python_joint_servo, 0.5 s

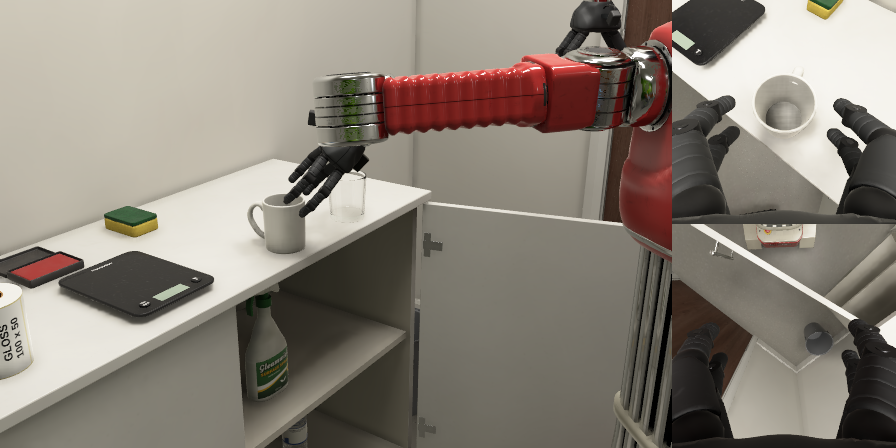R joints 115 11 -90 81 109 -96 -18, 506 19 639, 0 0 -100, 0 100 0, 126, tips 18 -74 147, 18 74 147, -18 74 147, -18 -74 147. L joints 99 98 -105 124 -139 96 20, 355 640 474, 11 69 -72, 99 -16 0, 99, tips 18 58 146, 18 -57 147, -18 -58 147, -18 58 147. Torso joints 377. Camera -982 765 927, 92 -13 -36, -15 -99 -2
right.servo_j([2.012, 0.190, -1.573, 1.422, 1.902, -1.683, -0.320])
right.gripper.move(0.126)
right.move_thumb(0.018, -0.074, 0.147)
right.move_index(0.018, 0.074, 0.147)
right.move_middle(-0.018, 0.074, 0.147)
right.move_ring(-0.018, -0.074, 0.147)
left.servo_j([1.730, 1.703, -1.835, 2.166, -2.420, 1.667, 0.341])
left.gripper.move(0.099)
left.move_thumb(0.018, 0.058, 0.146)
left.move_index(0.018, -0.057, 0.147)
left.move_middle(-0.018, -0.058, 0.147)
left.move_ring(-0.018, 0.058, 0.147)
torso.move(0.377)

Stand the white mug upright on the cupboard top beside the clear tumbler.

left.servo_j([1.780, 1.694, -1.713, 2.253, -2.327, 1.838, 0.307])
left.gripper.move(0.100)
left.move_index(0.018, -0.058, 0.147)
left.move_middle(-0.018, -0.058, 0.146)
